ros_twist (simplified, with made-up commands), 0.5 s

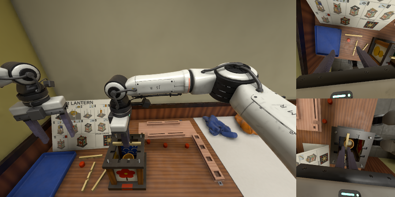R 467 -18 987, 3 0 -100, -96 26 -3, 7. L 540 240 1026, 0 0 -100, 8 -100 0, 80. Base. Camera 157 -24 1374, 83 -23 -50, -27 -96 0

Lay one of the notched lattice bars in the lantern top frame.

right_twist: {linear: {x: 0.002, y: -0.001, z: -0.009}, angular: {x: 0.01, y: 0.05, z: 0.00}}
right_gripper: {position: 0.005}
left_twist: {linear: {x: 0.000, y: 0.000, z: 0.000}, angular: {x: 0.00, y: 0.00, z: 0.00}}
left_gripper: {position: 0.080}
cmd_vel: {linear: {x: 0.000, y: 0.000}, angular: {z: 0.000}}
